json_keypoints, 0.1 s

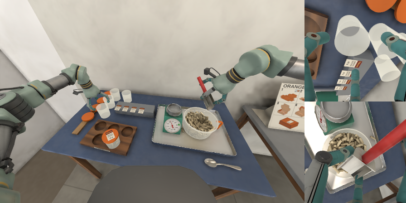R 534 -273 1046, 36 30 -89, 55 -83 -6, 88, tips 0 -11 147, 67 41 145, -54 42 145. L 640 362 911, 16 -6 -98, 76 65 8, 96, tips 0 56 147, 49 -28 147, -49 -28 147. Base. Head 0 40. Camera 111 0 1369, 76 0 -65, 0 -100 0
{"right": {"points": [491.0, -308.5, 1152.7, 504.0, -227.6, 1049.6, 563.8, -317.8, 1043.3], "thumb": [0.0, -10.6, 147.1], "index": [66.6, 40.9, 144.6], "middle": [-53.7, 41.5, 145.1]}, "left": {"points": [620.6, 370.1, 1029.2, 684.3, 400.0, 915.9, 596.0, 324.9, 906.2], "thumb": [0.0, 56.4, 146.5], "index": [48.7, -27.9, 146.6], "middle": [-48.7, -27.8, 146.6]}, "base": [0.0, 0.0, 0.000], "head": [0.000, 0.699]}

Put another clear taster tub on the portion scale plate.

{"right": {"points": [491.0, -308.4, 1152.9, 508.0, -233.7, 1049.4, 559.7, -311.7, 1044.0], "thumb": [0.0, 11.7, 133.4], "index": [65.9, 30.9, 146.2], "middle": [-48.4, 20.5, 146.8]}, "left": {"points": [620.0, 368.5, 1021.5, 684.1, 399.0, 908.4, 595.2, 323.2, 898.4], "thumb": [0.0, 56.7, 146.5], "index": [48.9, -28.1, 146.5], "middle": [-49.5, -28.5, 146.6]}, "base": [0.1, 0.1, 0.000], "head": [0.001, 0.699]}
